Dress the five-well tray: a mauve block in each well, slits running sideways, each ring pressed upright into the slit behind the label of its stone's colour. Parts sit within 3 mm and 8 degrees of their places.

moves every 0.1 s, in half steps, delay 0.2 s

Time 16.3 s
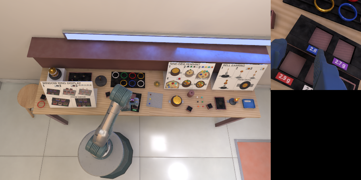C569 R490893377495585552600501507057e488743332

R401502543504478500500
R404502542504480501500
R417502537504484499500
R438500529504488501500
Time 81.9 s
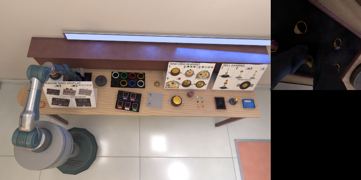C569 R381906428529595506593470520017e355763374

R498498498
hold
hold
hold
hold
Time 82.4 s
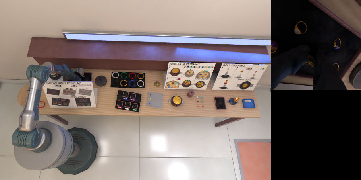C569 R381906428532595507592468520015e354763374

hold
hold
hold
hold
R499496496500502500495
R499494496
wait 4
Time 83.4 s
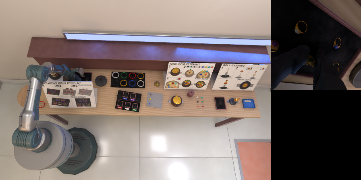C569 R381906428532595506593468519014e354763374

hold
R500482500
R502462500502500500500
R513438498504502501500
R526422495505504503500
R543412490511508504500
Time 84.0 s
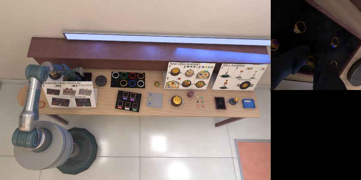C569 R381903428532595507593468519014e354760373

R558408487517510507500
R566406483519510507500
R567406484519512505500
R565408484520512503500
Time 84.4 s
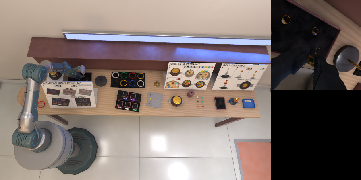C569 R390885427529595514594469512014e360744365

R564410485522512502500
R570414480522512502500
R578420475522512501500
R585434468522514501500
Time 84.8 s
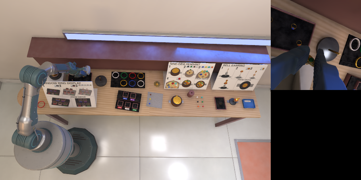C569 R404865424527593526596472499014e367729352

R591450460520518502500
R596468455518518502500
R600480451514518501500
R598488450514518503500
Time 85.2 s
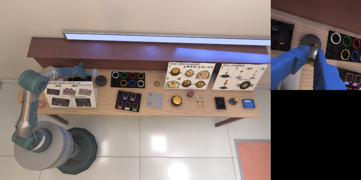C569 R422852417529588537596475485014e375720340

R597492450514518502500
R597494448514518500500
R600494447514518497500
R600492447516518496500
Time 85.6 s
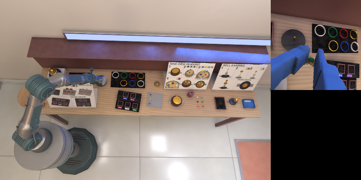C569 R443850407532584543593480470014e385719333

R601494447515518496500
R602498445515516495500
R599506444516516497500
R593522442516516496500
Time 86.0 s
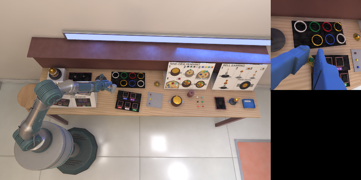C569 R465849396539579548588483456014e396722326

R589534444514514498500
R582550444513514498500
R573560445512514501500
R565568448512512500500
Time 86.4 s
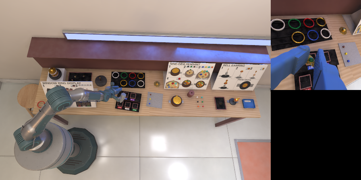C569 R485854384545573551583488445014e409729320

R560574449512510500500
R560578449513510498500
R559578449512510496500
R559576448512510496500
